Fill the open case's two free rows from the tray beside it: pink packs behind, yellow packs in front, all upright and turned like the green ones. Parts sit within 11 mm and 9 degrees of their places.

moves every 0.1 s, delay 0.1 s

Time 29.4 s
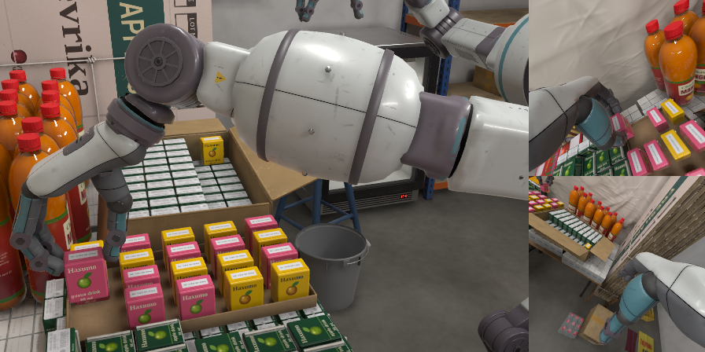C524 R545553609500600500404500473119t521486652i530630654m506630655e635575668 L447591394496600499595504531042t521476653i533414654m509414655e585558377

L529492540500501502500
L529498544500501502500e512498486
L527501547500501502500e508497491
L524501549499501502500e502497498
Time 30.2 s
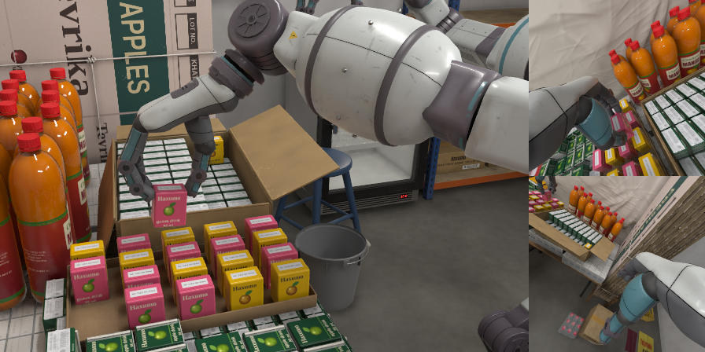C524 R545553609500600500404500473119t521486652i530630654m506630655e635575668 L468588435487599497595513529042t521476653i533414654m509414655e589554372

L503500553500501502500e482496524
L500501554499501502500e480498528
L498501554499501502500e479499531
L496499554499501503500e480495533
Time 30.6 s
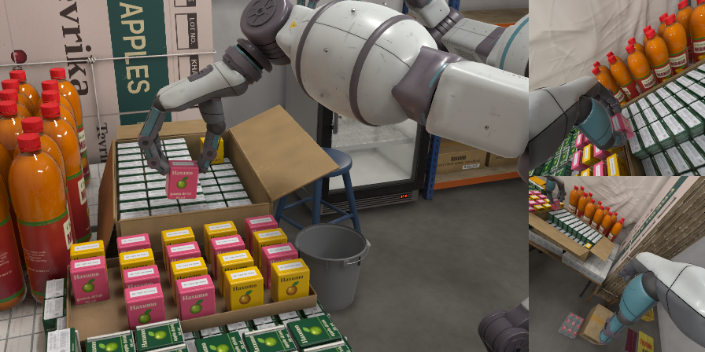C524 R545553609500600500404500473119t521486652i530630654m506630655e635575668 L468588458484599496595516528042t521476653i533414654m509414655e581553384

L496500553499500503500e482496533
L497499553500500503500e482498535
L497500553499501503500e483499536
L497500553499501503500e484497538
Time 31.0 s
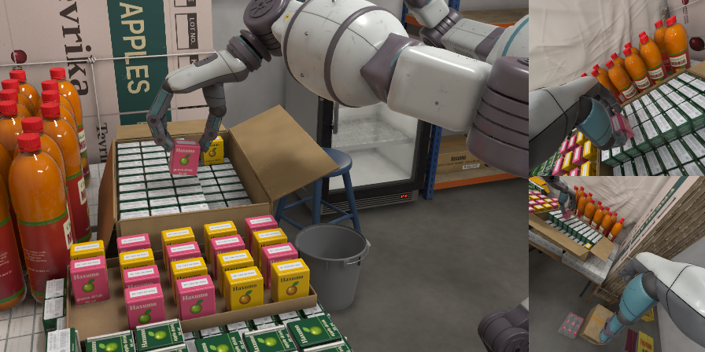C524 R545553609500600500404500473119t521486652i530630654m506630655e635575668 L466588478480598495594520527042t521476653i533414654m509414655e575552396

L497501553499501503500e484498541
L497499553t499490499i500504500e486497542
L497500553500500503500e487498544
L497500553499500504500e490498543
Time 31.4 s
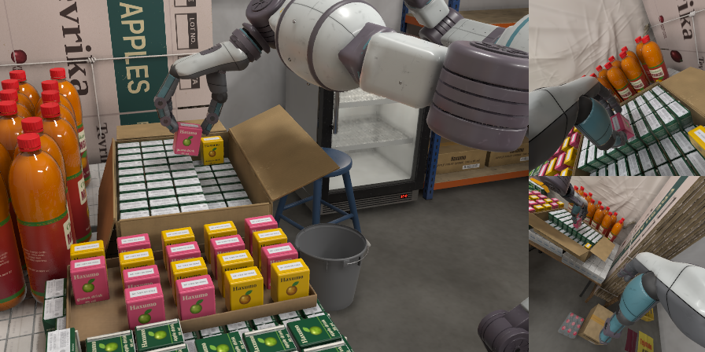C524 R545553609500600500404500473119t521486652i530630654m506630655e635575668 L465588502477597494594523526042t521476653i533414655m509414655e568550413

L497500552499501503500e491498545
L497500550499501503500e493499544
L497500545e495501541
L498503535500501502500e496504532
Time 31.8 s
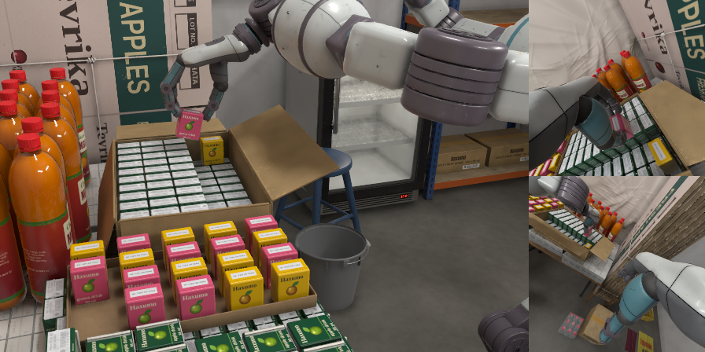C524 R545553609500600500404500473119t521486652i530630654m506630655e635575668 L463588526473596493593528525042t520476653i534414655m509414655e563550438

L499504524500501502500e497503523
L500504512500500502500
hold
hold
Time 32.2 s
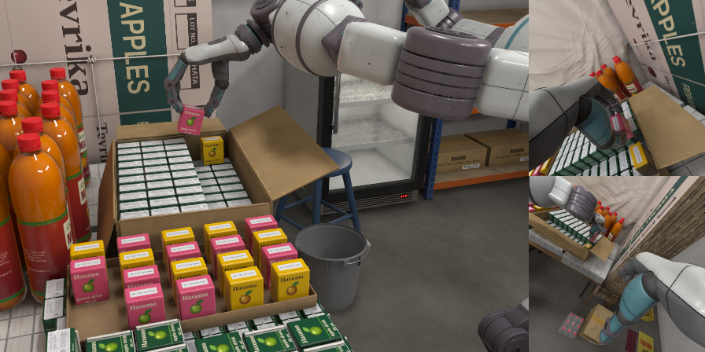C524 R545553609500600500404500473119t521486652i530630654m506630655e635575668 L463590533471595493592530525042t520476653i534414655m509414655e563551444

L500509499501501500500
L500518501502501500500
L503515501502500499500
L508506502
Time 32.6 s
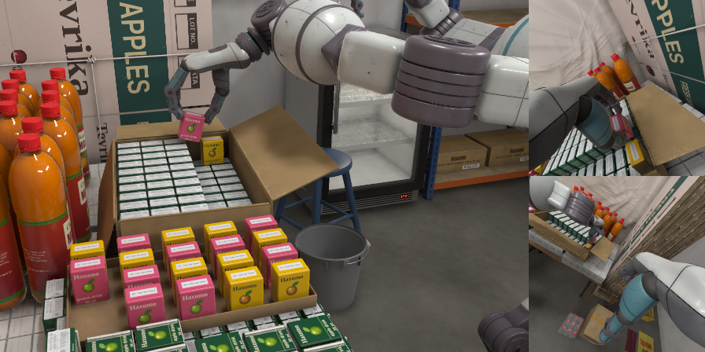C524 R545553609500600500404500473119t521486652i530630654m506630655e635576668 L463595533472596495593529525042t520476653i534414655m509414655e562554442

L512500503501500498500
L513500503501500495500e501497498
L502501500502500490500t501490498e500499505
L491503498504500485500
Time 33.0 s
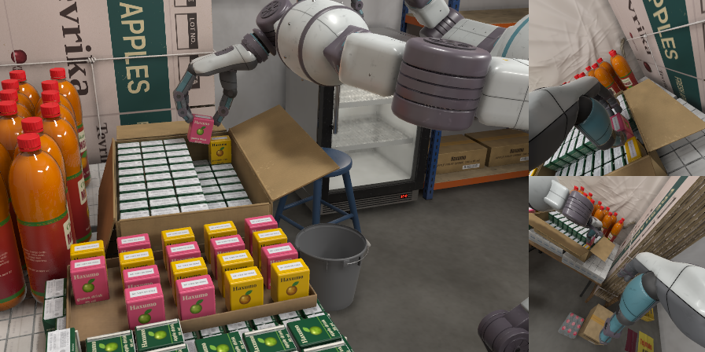C524 R545553609500600500404500473119t521486652i530630654m506630655e635575668 L467595534479598497594521525042t520476653i534414655m509414655e562554442

L488510498505500485500
L490517498504500488500
L494518498502500493500
L497515499e499505503
